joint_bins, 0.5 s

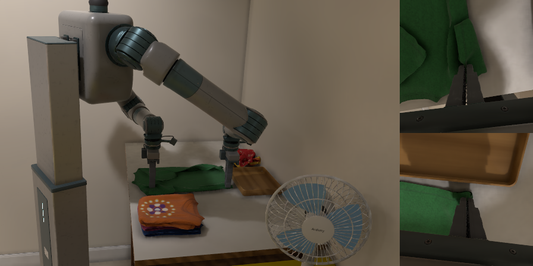R joints 51 36 -85 93 57 -73 89, 542 -205 802, 0 1 -100, -48 -88 -1, 2. L joints 39 8 -101 115 36 -96 80, 246 -59 817, 0 0 -100, -48 -88 1, 3. Torso joints 887. Base. Camera -527 -1308 1539, 60 74 -32, 79 -62 5

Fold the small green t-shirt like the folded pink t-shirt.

135 128 125 133 132 124 133 3 135 133 136 143 137 117 130 0 128 128 128 128
